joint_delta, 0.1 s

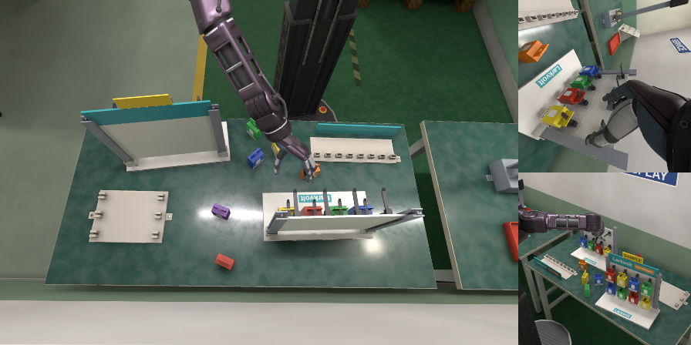R joints 88 64 -127 94 -40 1 72, 536 -289 276, 58 -19 -79, 31 95 -1, 66, tips 13 0 104, 17 79 107, 4 79 105, -10 79 102, -24 81 89. Torso joints 823. Base. Camera 746 -446 920, -33 11 -94, 20 98 4

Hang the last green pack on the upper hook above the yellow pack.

R531527386596539372509499t500504501i500506499m500498500r500499500l500498501 B500500500
